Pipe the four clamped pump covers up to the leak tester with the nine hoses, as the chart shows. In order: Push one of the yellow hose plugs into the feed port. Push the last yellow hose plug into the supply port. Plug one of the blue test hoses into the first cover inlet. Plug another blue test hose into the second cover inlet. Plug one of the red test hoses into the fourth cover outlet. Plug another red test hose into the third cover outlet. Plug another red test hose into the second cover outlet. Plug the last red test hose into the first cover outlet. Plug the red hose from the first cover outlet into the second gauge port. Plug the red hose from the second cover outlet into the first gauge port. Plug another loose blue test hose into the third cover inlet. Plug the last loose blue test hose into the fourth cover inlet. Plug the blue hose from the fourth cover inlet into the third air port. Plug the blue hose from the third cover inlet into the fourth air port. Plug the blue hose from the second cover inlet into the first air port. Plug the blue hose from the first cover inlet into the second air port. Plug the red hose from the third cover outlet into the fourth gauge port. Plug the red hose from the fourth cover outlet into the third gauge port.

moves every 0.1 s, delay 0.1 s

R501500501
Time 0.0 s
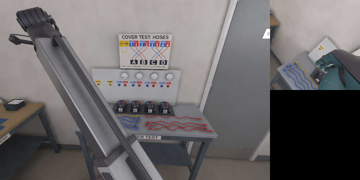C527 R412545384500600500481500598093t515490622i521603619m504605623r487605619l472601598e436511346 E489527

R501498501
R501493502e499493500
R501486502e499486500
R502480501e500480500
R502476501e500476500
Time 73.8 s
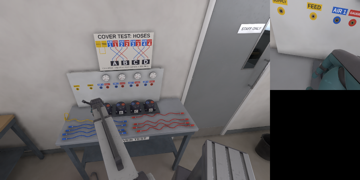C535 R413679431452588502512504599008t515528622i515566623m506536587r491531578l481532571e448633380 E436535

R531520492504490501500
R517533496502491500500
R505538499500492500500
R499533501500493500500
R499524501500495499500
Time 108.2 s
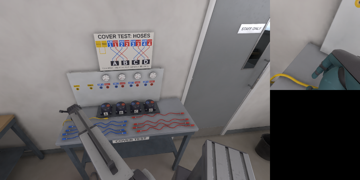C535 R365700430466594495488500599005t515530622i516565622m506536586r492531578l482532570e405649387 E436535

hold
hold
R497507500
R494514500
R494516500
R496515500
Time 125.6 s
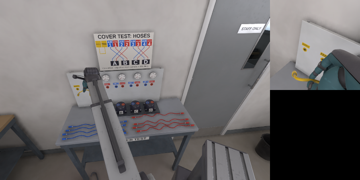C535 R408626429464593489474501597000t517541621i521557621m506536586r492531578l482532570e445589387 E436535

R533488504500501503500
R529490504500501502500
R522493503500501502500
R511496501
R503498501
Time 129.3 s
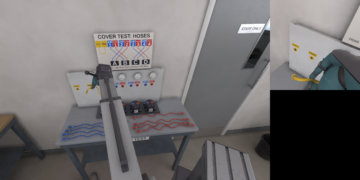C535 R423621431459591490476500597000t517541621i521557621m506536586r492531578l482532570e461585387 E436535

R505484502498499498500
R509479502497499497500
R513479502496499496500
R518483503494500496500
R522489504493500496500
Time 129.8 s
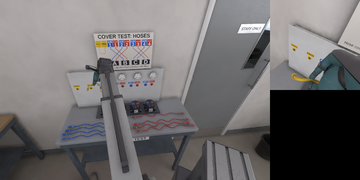C535 R427613431463592486474504597000t517541621i521557621m506536586r492531578l482532570e463577390 E436535

R524494505493501496500
R526496505493501496500
R526498504493501496500
R526498504492501496500
R524498504492502496500
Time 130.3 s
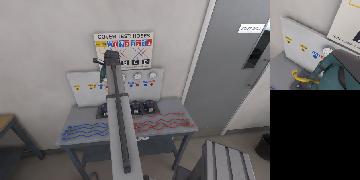C535 R441610433469592475476518595000t517541621i521557621m506536586r492531578l482532570e472570398 E436535

R522497505493502497500
R518498503494501497500
R513498502496500498500
R506499501498500499500
R501500501499500499500
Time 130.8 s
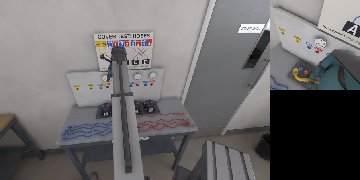C535 R452609435472589465480530593000t517541621i521557621m506536586r492531578l482532570e479567404 E436535

hold
hold
hold
hold
hold
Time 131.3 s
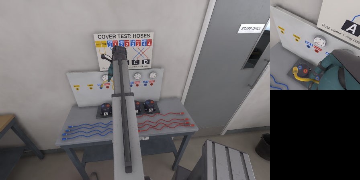C535 R453609435473589464480531593000t517541621i521557621m506536586r492531578l482532570e479566405 E436535

hold
hold
hold
hold
hold
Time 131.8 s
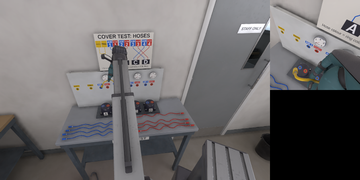C535 R453609435473589464480531593000t517541621i521557621m506536586r492531578l482532570e479566405 E436535

hold
hold
hold
hold
hold
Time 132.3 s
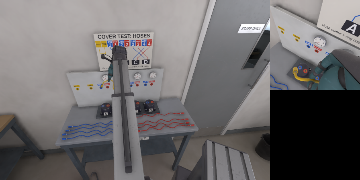C535 R453609435473589464480531593000t517541621i521557621m506536586r492531578l482532570e479566405 E436535

hold
hold
hold
hold
hold
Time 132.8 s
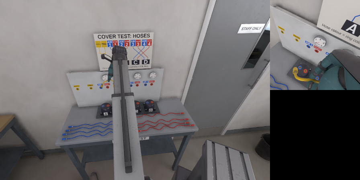C535 R453609435473589464480531593000t517541621i521557621m506536586r492531578l482532570e479566405 E436535

hold
hold
hold
hold
hold
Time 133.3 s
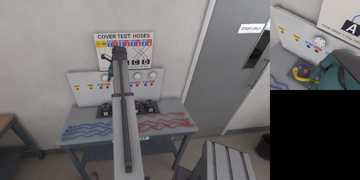C535 R453609435473589464480531593000t517541621i521557621m506536586r492531578l482532570e479566405 E436535

hold
hold
hold
hold
hold
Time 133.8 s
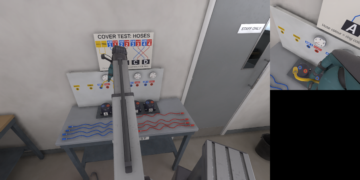C535 R453609435473589464480531593000t517541621i521557621m506536586r492531578l482532570e479566405 E436535

hold
hold
hold
hold
hold
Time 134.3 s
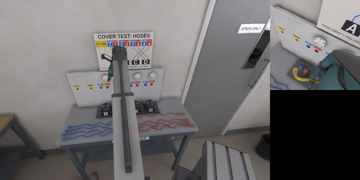C535 R453609435473589464480531593000t517541621i521557621m506536586r492531578l482532570e479566405 E436535

hold
hold
hold
hold
hold
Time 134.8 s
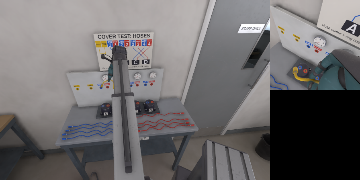C535 R453609435473589464480531593000t517541621i521557621m506536586r492531578l482532570e479566405 E436535

hold
hold
hold
hold
hold
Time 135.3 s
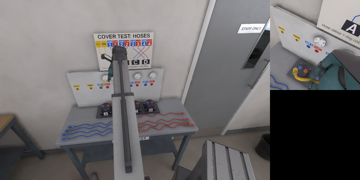C535 R453609435473589464480531593000t517541621i521557621m506536586r492531578l482532570e479566405 E436535

hold
hold
hold
hold
hold
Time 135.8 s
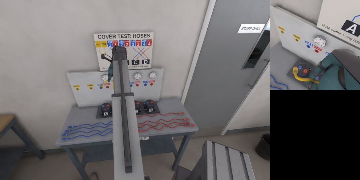C535 R453609435473589464480531593000t517541621i521557621m506536586r492531578l482532570e479566405 E436535

hold
hold
hold
hold
hold
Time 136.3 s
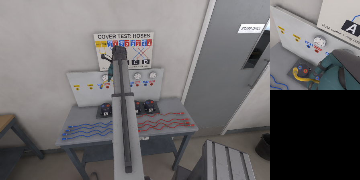C535 R453609435473589464480531593000t517541621i521557621m506536586r492531578l482532570e479566405 E436535

hold
hold
hold
hold
hold
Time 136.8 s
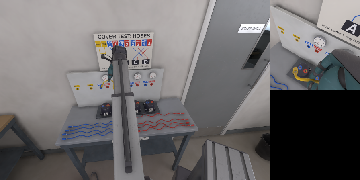C535 R453609435473589464480531593000t517541621i521557621m506536586r492531578l482532570e479566405 E436535

hold
hold
hold
hold
hold
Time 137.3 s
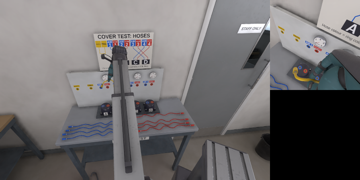C535 R453609435473589464480531593000t517541621i521557621m506536586r492531578l482532570e479566405 E436535

hold
hold
hold
hold
hold
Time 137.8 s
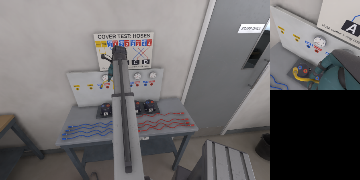C535 R453609435473589464480531593000t517541621i521557621m506536586r492531578l482532570e479566405 E436535

hold
hold
hold
hold
hold
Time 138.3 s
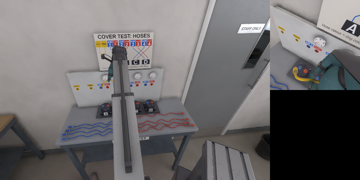C535 R453609435473589464480531593000t517541621i521557621m506536586r492531578l482532570e479566405 E436535

hold
hold
hold
hold
hold
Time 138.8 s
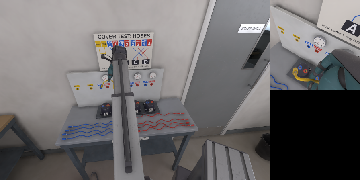C535 R453609435473589464480531593000t517541621i521557621m506536586r492531578l482532570e479566405 E436535

hold
hold
hold
hold
hold
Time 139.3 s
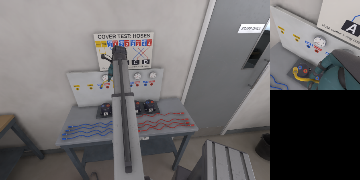C535 R453609435473589464480531593000t517541621i521557621m506536586r492531578l482532570e479566405 E436535

hold
hold
hold
hold
hold
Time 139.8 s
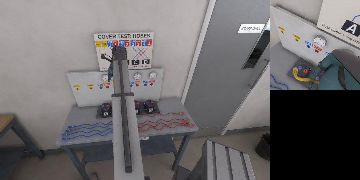C535 R453609435473589464480531593000t517541621i521557621m506536586r492531578l482532570e479566405 E436535

hold
hold
hold
hold
hold
